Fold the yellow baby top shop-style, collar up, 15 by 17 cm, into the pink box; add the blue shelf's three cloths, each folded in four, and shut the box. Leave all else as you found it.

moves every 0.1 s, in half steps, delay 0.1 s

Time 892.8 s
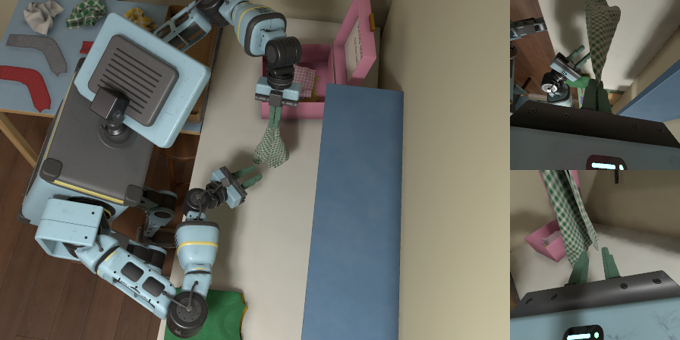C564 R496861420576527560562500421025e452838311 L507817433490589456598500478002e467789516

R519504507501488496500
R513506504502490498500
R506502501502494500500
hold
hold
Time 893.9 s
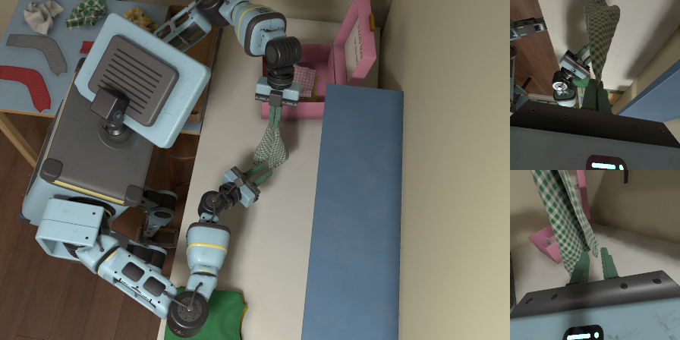C564 R504864425572524565567500426022e453840314 L507817433490589456598500478002e467789516

R517504516
R509502507
hold
hold
R500500500500500500494
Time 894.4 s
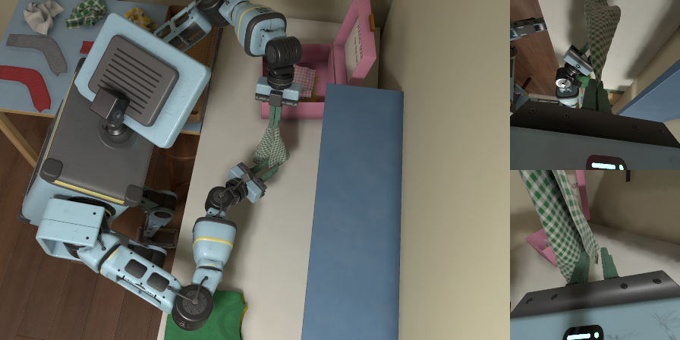C564 R507864428572524565567500426022e455841317 L507817433490589456598500478002e467789516

hold
hold
hold
R500500500500500500495
hold
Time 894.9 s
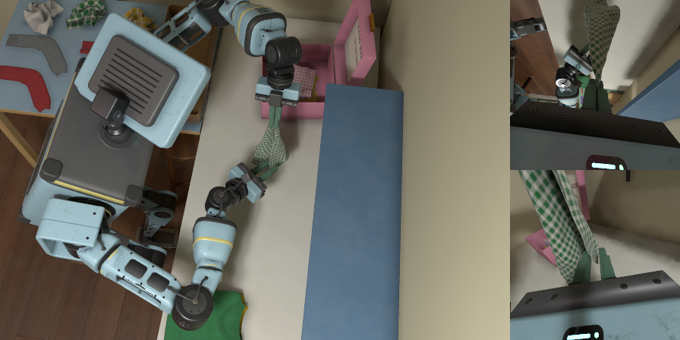C564 R507865428572524565567500426011e455841317 L507817433490589456598500478002e467789516

R500500500500500500496
hold
R500500500500500500495
hold
hold
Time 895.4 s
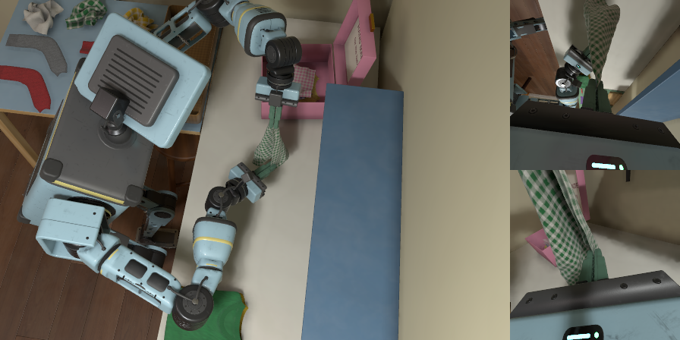C564 R507865428572524565567500426001e455841317 L507817433490589456598500478002e467789516

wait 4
Re491530497
Re483558496
R502502498e480568499
Re480562503
Re481560507
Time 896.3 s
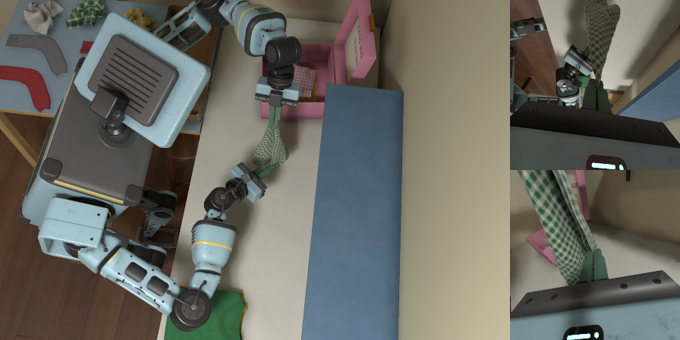C564 R507865428572525565567500426001e452850317 L507817433490589456598500478002e467789516

Re479560509
R500500498e478562514
R500500498e476560516
R500502498498500502500e485536510 L500500500500510500500
R498500498496498503500e498504502 L498498502502526498500
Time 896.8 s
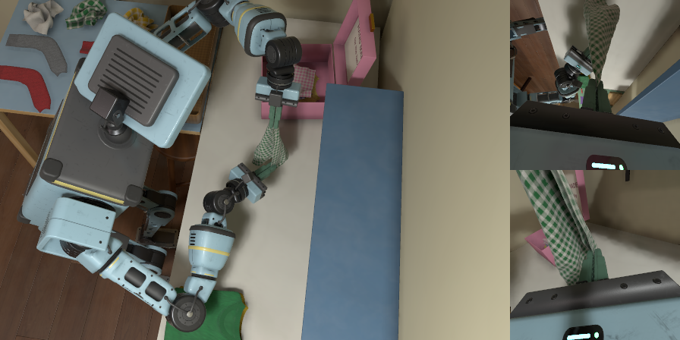C564 R507865427572525565567500426001e446868320 L507817433490589456597500477002e468789516

R498500498495496505500 L497500505502536498500
R495500497495496505500 L497500505502538500500
R495500497495496505500 L499500504502536500500
R495498497495496505500 L498500502504536497500
R495498497495496505500 L496500503504538497500
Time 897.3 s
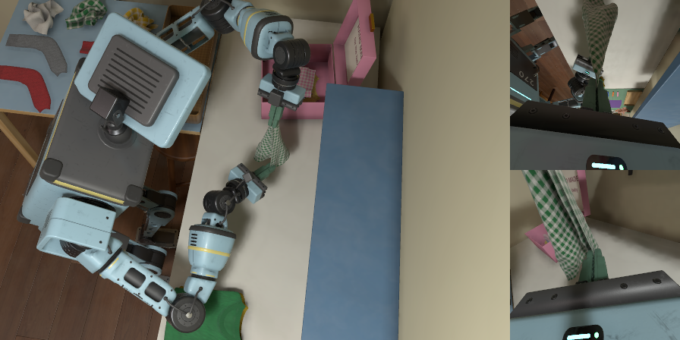C564 R506865427568530566570499428001e447863318 L506817434478590462585499448002e471791510

R495500497495496505500 L497500505502538498500
R495500495495496505500 L499500506502538498500
R495498495493496507500 L499500506502538498500
R495498497493496507500 L499498504504538499500
R495498497495496505500 L499498506504536499500
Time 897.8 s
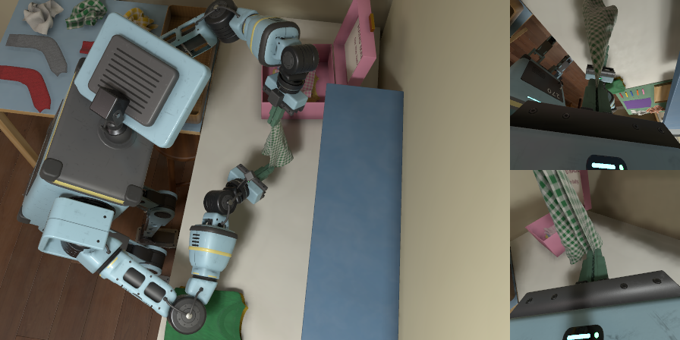C564 R505864425564538567572499431001e449857316 L506817436468591473561498421002e474793502

R495498495495496505500 L499500506502536498500
R495498493495496505500 L501500506502538498500
R495498493495496505500 L501498506502538498500e500492474
R495498495495496505500 L499500506504538497500e494478475
R495496495495496505500 L499498508504536497500e488466476
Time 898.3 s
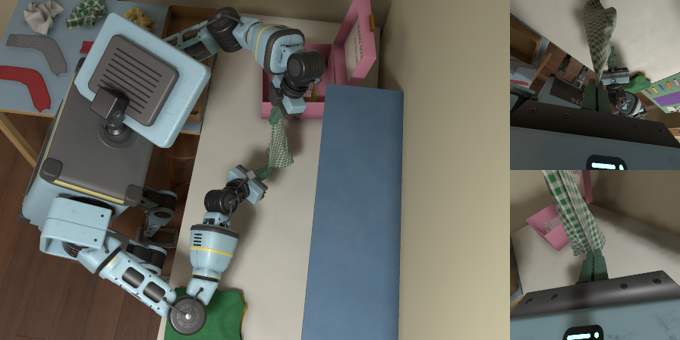C564 R504864424560544567574499433001e450852314 L506816437463592487531498405002e475791495

R497498494495496505500 L499498508502536500500e482460474
R497496492495496505500 L501498508502536500500e478460475
R497496492495496505500 L501500508502538498500e480464475
R497496492493494507500 L501498508501534496500e485474482
R499496492489492508500 L501496508499528492500e491486497
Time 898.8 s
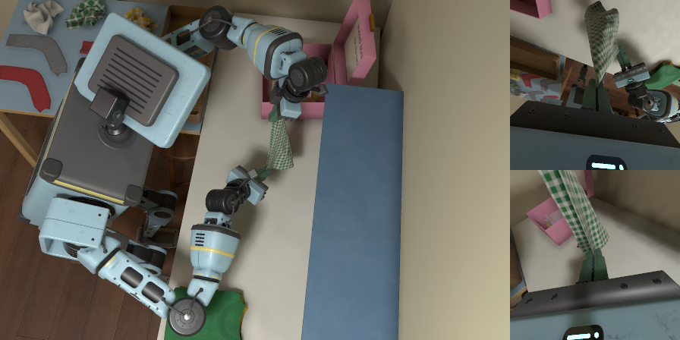C564 R503863422556550567577500436001e451847313 L506816439463593501497500400002e470782489

R499494492487492508500 L501496508497524490500e493488507
R498494490487492508500 L499496508497524492500
R498492490487492508500 L498494510497524492500
R500492488487492508500 L498492510497522490500
R500490490487492508500 L496490511497522490500
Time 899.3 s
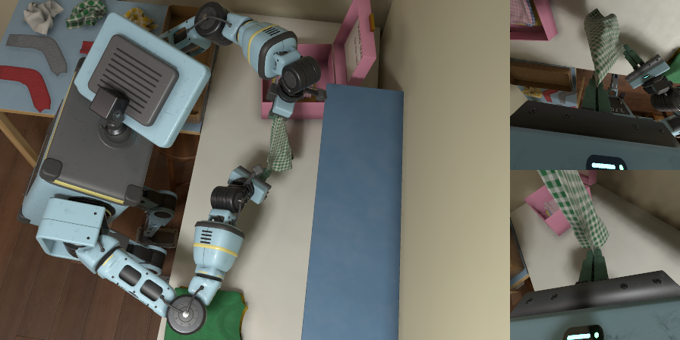C564 R503861419547561564581499442001e452837312 L505815441471595506474498403002e468780492

R500488488487492510500e507462505 L496490511497524492500
R502488488487492510500e507462505 L496490511497524492500
R502488486487492508500 L495490509497524490500
R502488486487492508500 L497492509498524490500
R502488484487492508500 L497492509499522492500
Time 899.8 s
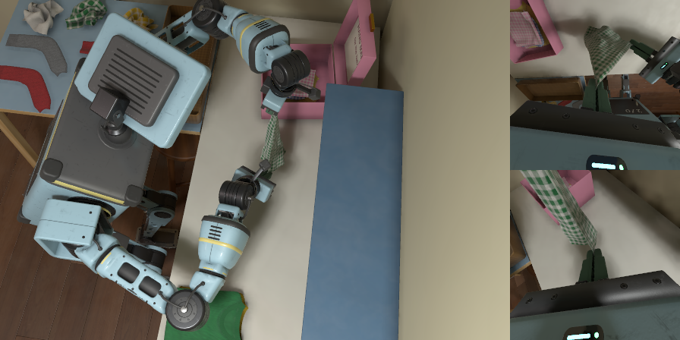C564 R503858416538570560585499447001e453830313 L504813444480598508456498410002e467778496

R502488484487492508500 L499494506497522492500
R501488482487492508500 L501494504497524490500
R501488480485490506500 L502498502497524490500e494494513
R501486478483490505500 L504502499495526493500
R502484473480492503500 L508506497495528493500
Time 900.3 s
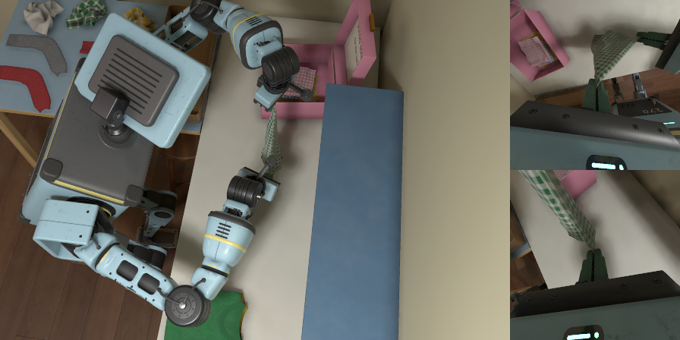C564 R503853411528580553589499455001e454823315 L504812445491599509436501423002e465777501

R503482469480492501500 L509510495495528493500
R503480467480490501500 L511512492495528493500
R503478465482492501500 L511516490495528491500
R504476463482492501500 L513520490495528491500e503508510
R504476463482492501500 L515520490495528493500e503510510
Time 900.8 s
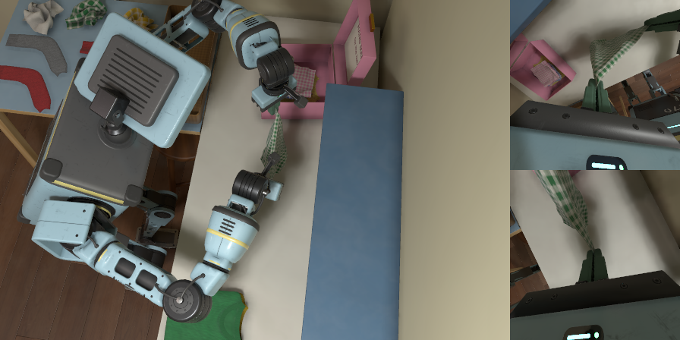C564 R504849403524588541592493462001e454818316 L507815443499600505420502441002e466780503

R504478463480490501500 L515522490495530493500e505512509
R504480463480490501500 L517524489495530493500e507514509
R506482463482492501500 L516524487495528493500
R507484465482492501500 L516524487495528493500
R507488467482492501500 L516522487495528491500
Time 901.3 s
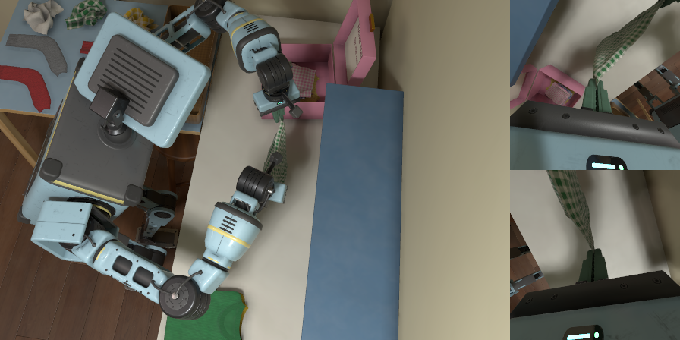C564 R506842392520595526595488472001e454810317 L511822440508600498406507466002e469784506

R508492471482490501500 L517522489495528491500
R505494481486494500500e499480508 L511514492497520494500
R503498491
hold
R500500500 L500498500
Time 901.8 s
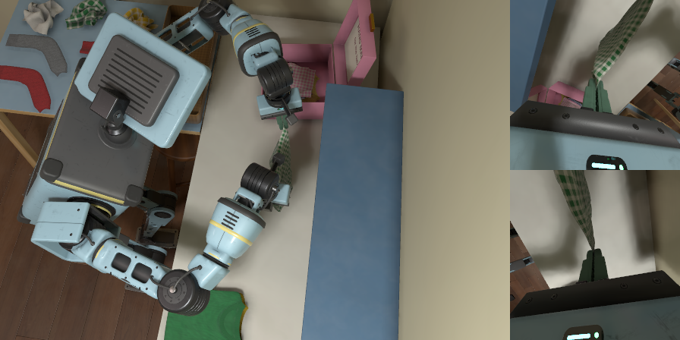C564 R507841387518597516597486478001e453807318 L514826438512599494402511482002e470787507

hold
hold
hold
hold
hold
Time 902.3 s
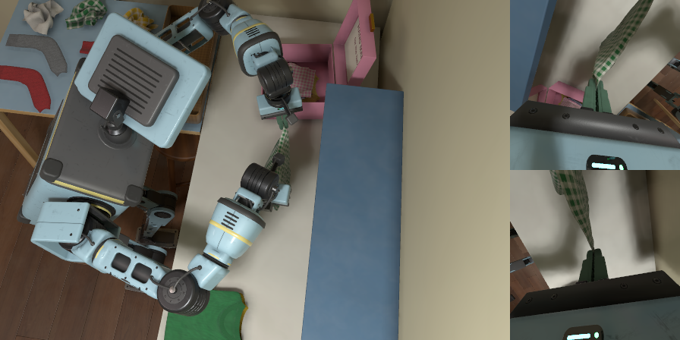C564 R507841387518597516596486478001e453807318 L514825438512599494402511482002e470787507

hold
hold
hold
hold
hold
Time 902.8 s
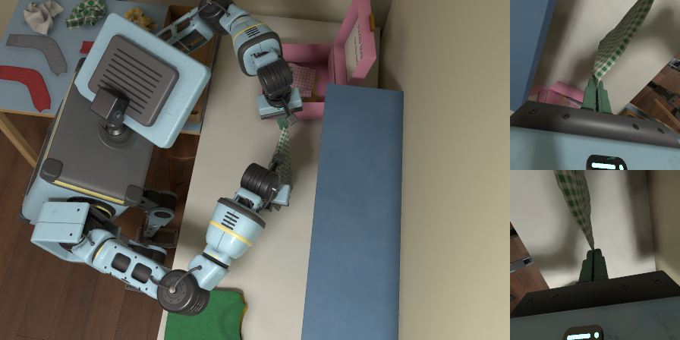C564 R507841387518597516596486478001e453807318 L514825438512599494402511482002e470787507

hold
hold
hold
hold
hold
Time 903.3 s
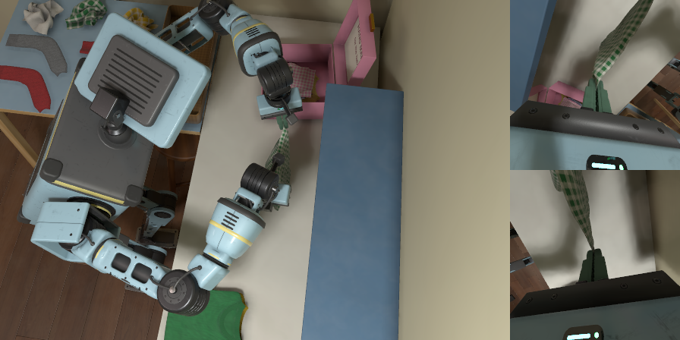C564 R507841387518597516596486478001e453807318 L514825438512599494402511482002e470787507

hold
hold
hold
hold
hold
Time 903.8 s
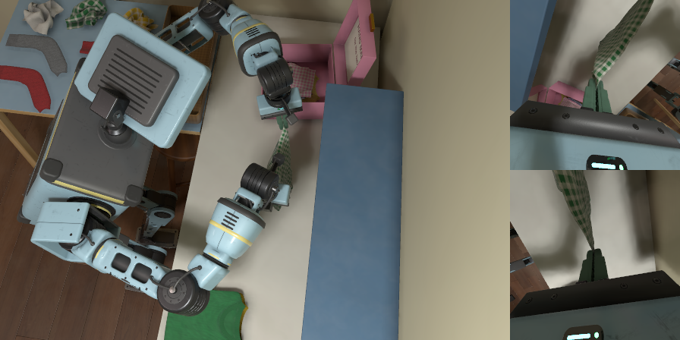C564 R507841387518597516596486478001e453807318 L514825438512599494402511482002e470787507

hold
hold
hold
hold
hold
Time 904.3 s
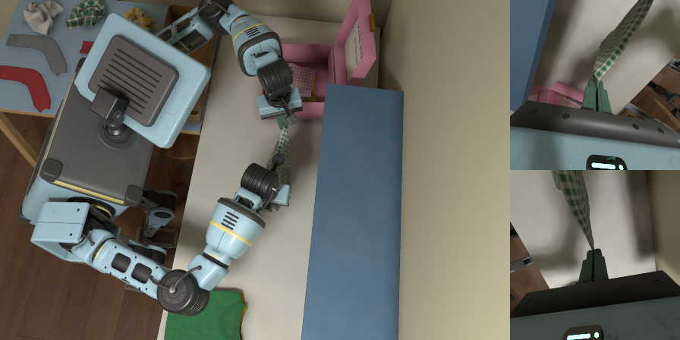C564 R507841387518597516596486478001e453807318 L514825438512599494402511482002e470787507

hold
hold
hold
hold
hold
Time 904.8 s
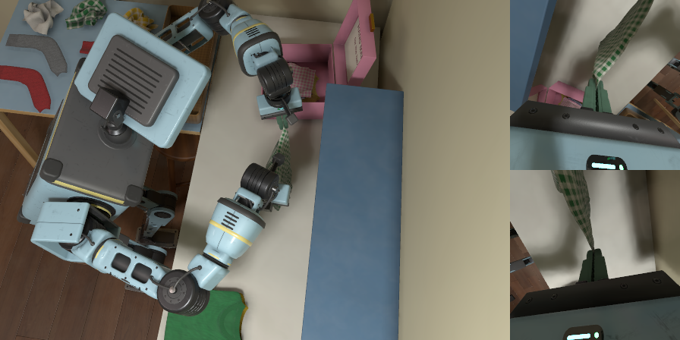C564 R507841387518597516596486478001e453807318 L514825438512599494402511482002e470787507

R507498495495498497500 L508508497499506494500
R514498488493496493500 L515514494500512490500
R520498483493496491500 L521518493500516488500
R521498481492498489500 L523522492500516488500e504504499
R525498478492498489500 L527524490502514488500
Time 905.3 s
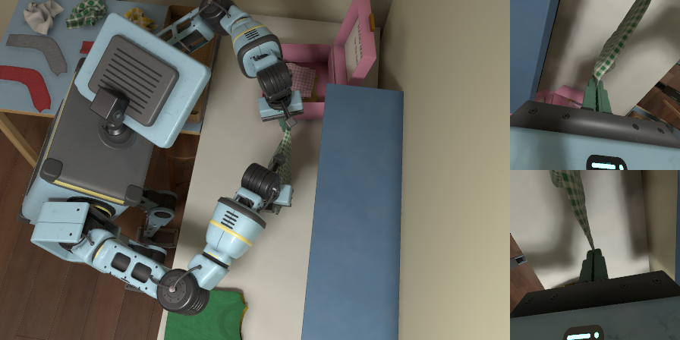C564 R510840384523597512596480481001e453806318 L517828437519598493402518490002e470788507

R527498478492498489500 L526524488502514488500
R527498478493498491500 L528526488500514488500
R525496478493498491500 L529526490500514488500
R523496480492498489500 L525524490500514488500
R521496481492498489500 L521520491500514486500
